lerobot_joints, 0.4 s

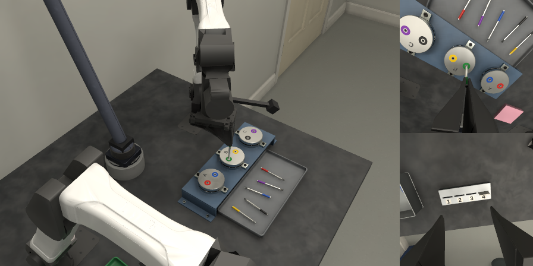R joints 0 28 71 84 89 0, 399 -294 118, -4 2 -100, 0 100 2, 75. L joints 53 -8 113 75 90 -109, 242 124 119, 0 -1 -100, 31 -95 1, 4. Camera 529 -473 780, -38 61 -69, 85 53 0
{"right_j1.pos": 0.3, "right_j2.pos": 27.6, "right_j3.pos": 71.4, "right_j4.pos": 83.5, "right_j5.pos": 88.6, "right_j6.pos": 0.4, "right_grip.pos": 100, "left_j1.pos": 53.2, "left_j2.pos": -8.3, "left_j3.pos": 112.7, "left_j4.pos": 75.3, "left_j5.pos": 89.6, "left_j6.pos": -108.9, "left_grip.pos": 6}

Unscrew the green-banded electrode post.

{"right_j1.pos": 0.3, "right_j2.pos": 27.6, "right_j3.pos": 71.4, "right_j4.pos": 83.5, "right_j5.pos": 88.6, "right_j6.pos": 0.4, "right_grip.pos": 100, "left_j1.pos": 52.9, "left_j2.pos": -1.9, "left_j3.pos": 106.7, "left_j4.pos": 74.4, "left_j5.pos": 89.5, "left_j6.pos": -68.0, "left_grip.pos": 0}
